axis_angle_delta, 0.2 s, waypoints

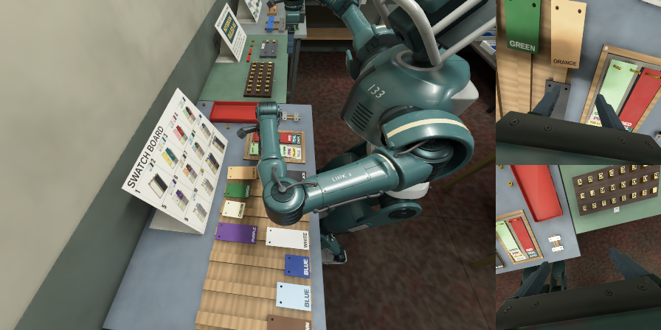R 333 -377 1088, 0 0 -100, -1 -100 0, 110. L 393 50 870, 0 0 -100, -1 -100 0, 66. Base. Camera 361 584 1515, 12 -60 -79, -99 -13 -5

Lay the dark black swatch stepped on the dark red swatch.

right position: 0.0 0.0 0.1; rotation: 0.49 0.20 0.85 0.5
left position: -2.2 3.5 -0.7; rotation: 0.97 0.23 0.01 0.4
base: 0.0 0.0 0.0
